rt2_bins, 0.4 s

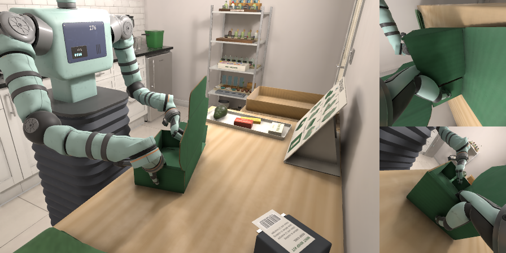R 467 -151 31, -1 9 -100, -17 98 9, 8, tips 13 32 102, 17 52 104, 3 54 104. L 446 102 46, 79 15 -59, -19 98 -1, 0, tips 11 -29 104, 17 -39 104, 3 -41 105. Base. Camera 855 -722 528, -40 82 -41, 89 45 2

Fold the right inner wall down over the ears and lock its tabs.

0 128 128 127 128 128 128 255 128 132 126 128 126 127 128 125 128 128 128 128 128 128 128 255 128 128 128 128 128 128 128 128 128 128 128 128
